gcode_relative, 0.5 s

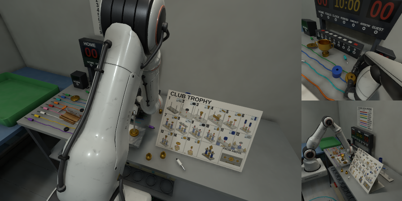R 617 126 7, -3 37 -93, 99 16 3, 12, tips 25 42 154, 25 89 156, 9 62 99, -14 57 89, -30 56 80. Base. Camera 17 -106 634, 77 16 -62, 27 -96 8

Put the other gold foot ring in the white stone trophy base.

G91 G1 X-0.2 Y-0.2 Z41.5 A0.0 B0.0 C0.0 S0.0
M100 (thumb) 0.5 1.1 -0.4
M100 (index) 0.4 -1.4 0.1
M100 (middle) 0.1 1.0 -3.5
M100 (ring) -1.0 2.2 -3.3
M100 (little) -0.5 0.4 -1.5
